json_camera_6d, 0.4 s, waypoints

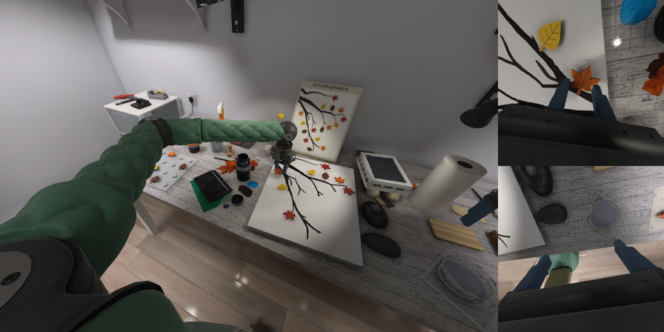R 559 138 382, 1 75 66, 93 23 -27, 110. L 156 15 859, 0 75 66, -70 -47 54, 38. Base. Head 21 41. Camera 1398, -1 -75 -66
{"right": {"position": [0.559, 0.138, 0.382], "rotation": [0.358, -0.615, 0.703, 0.934, 0.230, -0.274], "gripper": 0.110}, "left": {"position": [0.156, 0.015, 0.859], "rotation": [-0.719, 0.459, -0.522, -0.695, -0.471, 0.543], "gripper": 0.038}, "base": [0.000, 0.000, 0.000], "head": [0.363, 0.710]}

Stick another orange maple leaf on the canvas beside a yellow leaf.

{"right": {"position": [0.559, 0.137, 0.383], "rotation": [0.358, -0.615, 0.703, 0.934, 0.230, -0.274], "gripper": 0.110}, "left": {"position": [0.155, 0.018, 0.862], "rotation": [-0.691, 0.476, -0.544, -0.723, -0.453, 0.522], "gripper": 0.029}, "base": [0.000, 0.000, 0.000], "head": [0.362, 0.710]}
